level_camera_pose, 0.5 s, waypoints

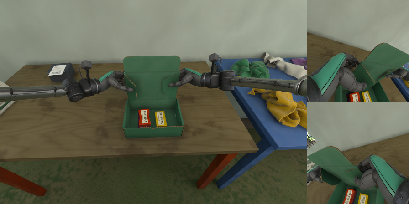R 75 374 497, -91 41 -11, -10 4 99, 2, tips 12 32 123, 23 49 124, 2 50 124, -12 55 120, -27 52 108. L -100 373 485, 90 42 9, 10 0 -99, 61, tips 16 -7 124, 21 -83 125, 4 -84 125, -13 -84 122, -27 -85 109. Base. Head 0 40. Camera 1334, 0 71 71, 100 0 0
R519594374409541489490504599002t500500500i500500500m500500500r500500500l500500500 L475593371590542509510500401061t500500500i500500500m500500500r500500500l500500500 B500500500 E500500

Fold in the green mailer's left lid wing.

R519595374410542488490505599000t498524491i498491496m503489494l501500500 L478592372590543498498499400051i500510500m500510500r500510500l500510500 E501500
